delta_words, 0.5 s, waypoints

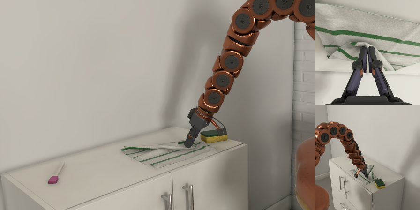R 98 418 1336, -40 87 29, -57 1 -82, 2. Camera 449, -1 20 98, 100 5 0

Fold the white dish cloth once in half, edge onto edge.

R right 1 up 7 near 2 open 29
